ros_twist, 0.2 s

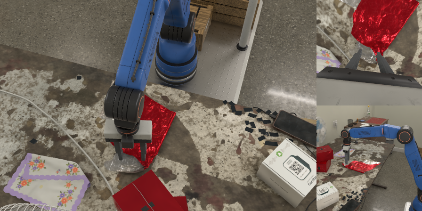R 1023 -7 782, 2 2 -100, -26 96 2, 58. Camera 1545 245 1914, -53 -17 -83, -30 95 0

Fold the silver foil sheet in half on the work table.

twist: {linear: {x: 0.001, y: 0.002, z: -0.073}, angular: {x: -0.01, y: 0.04, z: -0.04}}
gripper: {position: 0.058}
